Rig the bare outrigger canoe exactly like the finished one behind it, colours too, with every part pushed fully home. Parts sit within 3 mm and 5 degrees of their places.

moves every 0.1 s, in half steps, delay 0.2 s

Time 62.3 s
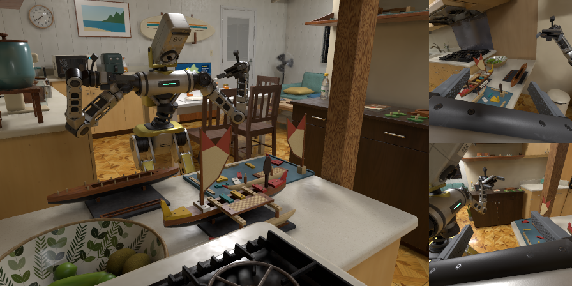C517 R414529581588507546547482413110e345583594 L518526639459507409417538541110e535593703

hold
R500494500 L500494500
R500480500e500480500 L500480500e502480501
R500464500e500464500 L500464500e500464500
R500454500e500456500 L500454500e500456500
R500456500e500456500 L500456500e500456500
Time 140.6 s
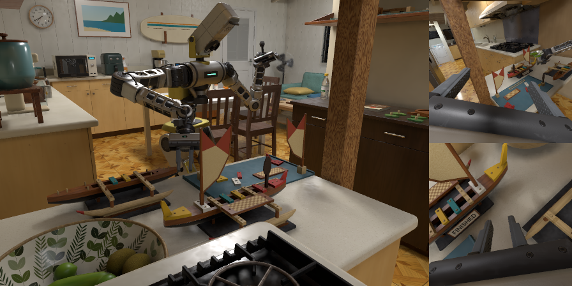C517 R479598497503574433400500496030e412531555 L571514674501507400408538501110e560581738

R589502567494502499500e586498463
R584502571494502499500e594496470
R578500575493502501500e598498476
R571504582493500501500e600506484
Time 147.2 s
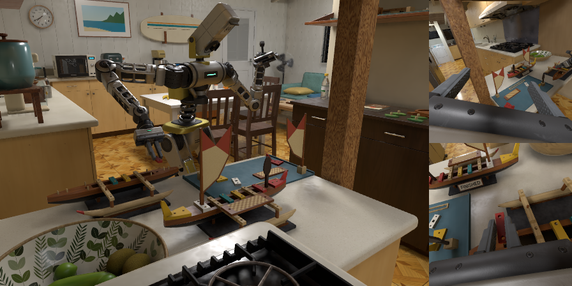C517 R449597525542561433415500447017e381522600 L571514674501506400408538501110e560581738

R484534500
R496524500
hold
R500504500
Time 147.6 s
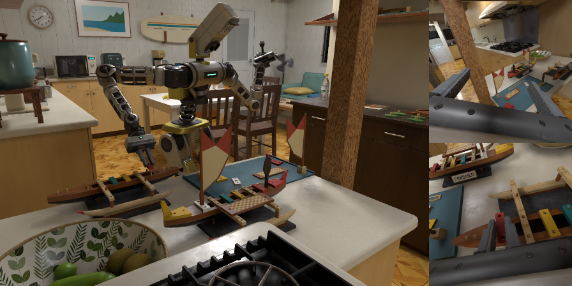C517 R440605526544561434417500444017e379527606 L571514674501507400408538501110e560581738

hold
hold
R500502500
R500504500499498497500
R498504499
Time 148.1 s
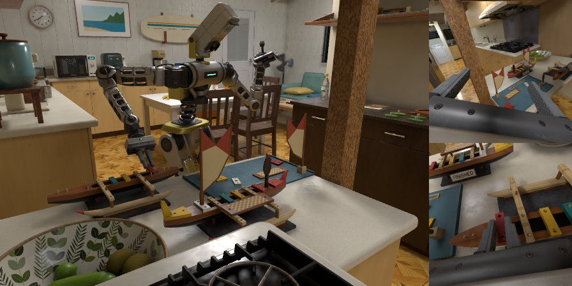C517 R440606526544561434417500444017e379528606 L571514674501507400408538501110e560581738

R498504499
R499506502
R500508500
R500508500
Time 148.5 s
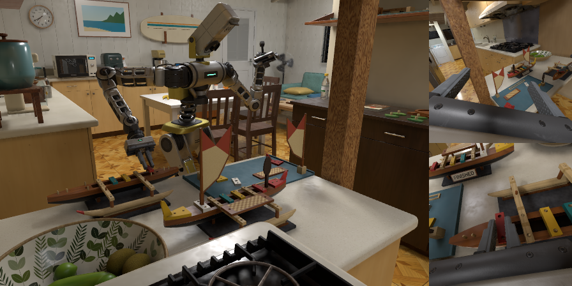C517 R440607526545561435418501443017e379530607 L571514674501507400408538501110e560581738

R500508500
R499510502
R498514504502500501500
R498514504504502502500
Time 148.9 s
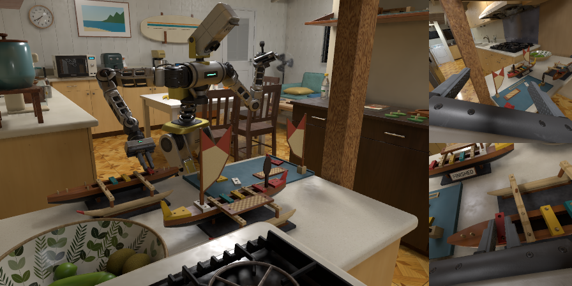C517 R440608526545561434418500443017e379531607 L571514674501506400408538501110e560581738

hold
hold
R499502502502500501510
R500498500500500500500
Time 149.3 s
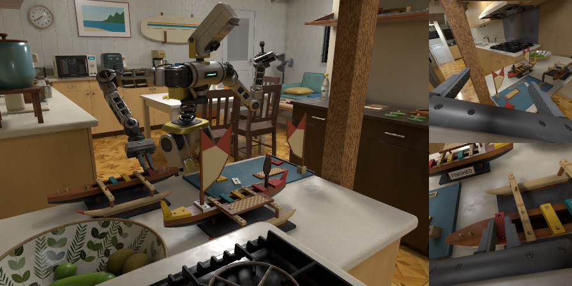C517 R439610526544561434417500444017e379532607 L571514674501506400408538501110e560581738

R503486499
R502478501
R499484502
hold
